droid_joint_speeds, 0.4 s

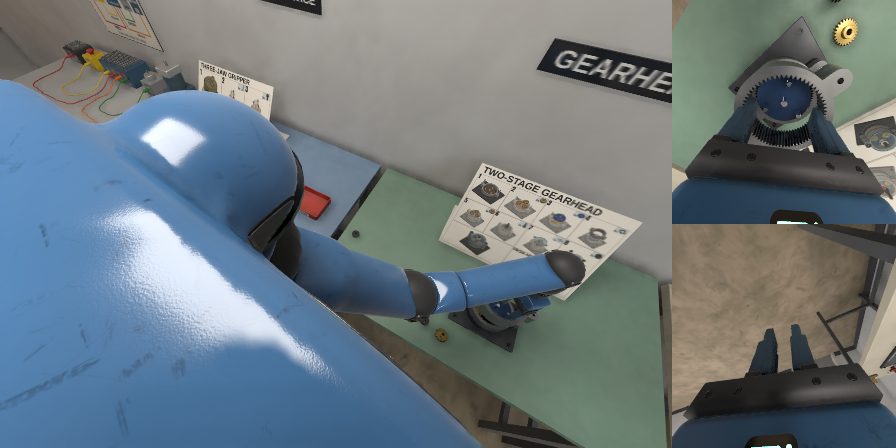R joints 60 12 93 0 -84 22, 334 -655 91, 18 -31 -93, 98 16 14, 22. L joints -28 36 62 0 -98 0, 579 -55 118, 0 -1 -100, 47 88 -1, 73. Torso joints 819. Base. Head 52 57. Camera 76 55 852, 33 43 -84, 79 -61 0

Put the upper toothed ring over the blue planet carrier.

[0.00, 0.00, 0.00, 0.00, 0.00, 0.00, 0.77, 0.00, 0.00, -0.07, 0.00, 0.07, 0.00, 0.00, 0.000, 0.000, 0.000, 0.000, 0.00, 0.00]
